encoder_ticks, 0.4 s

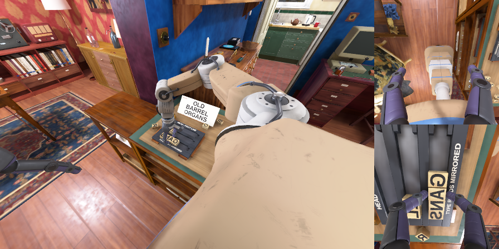R joints 86 54 -109 92 -67 -4 38, 377 -403 44, 1 0 -100, 0 100 0, 36, tips 0 -26 146, 0 27 146. L joints 132 -6 -103 84 -78 43 -91, 345 30 339, 0 0 -100, 0 -100 0, 126, tips 0 75 146, 0 -74 147. Torso joints 540. Base. Head -58 45. Camera 61 -71 612, 37 -60 -71, -85 -53 0
3027,2658,813,3091,1281,2004,2478,36,0,-26,146,0,27,146,3552,1984,878,3001,1164,2535,1017,126,0,75,146,0,-74,147,540,0,0,2048,1387,2561

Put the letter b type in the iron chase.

3063,2693,827,3143,1237,2011,2500,30,0,-22,145,0,21,145,3553,1986,880,3005,1163,2534,1019,126,0,75,146,0,-74,147,540,0,0,2048,1387,2561
